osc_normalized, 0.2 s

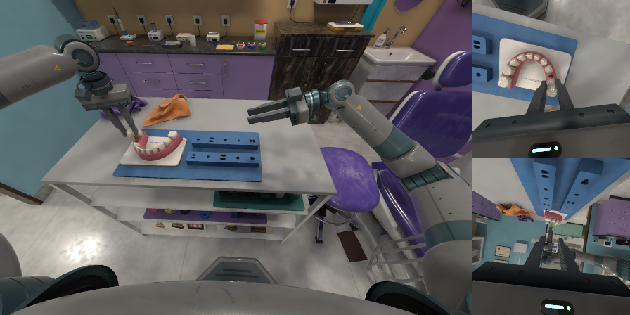R 579 -27 191, 0 95 -31, -100 0 -1, 34. L 570 427 112, 1 1 -100, -36 93 1, 25. Base. Camera 132 4 512, 63 3 -77, 5 -100 0

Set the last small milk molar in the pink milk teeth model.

[0.000, 0.000, 0.000, 0.000, 0.000, 0.000, 0.46, 0.001, 0.002, -0.106, 0.013, -0.007, 0.002, 0.98, 0.000, 0.000, 0.000]
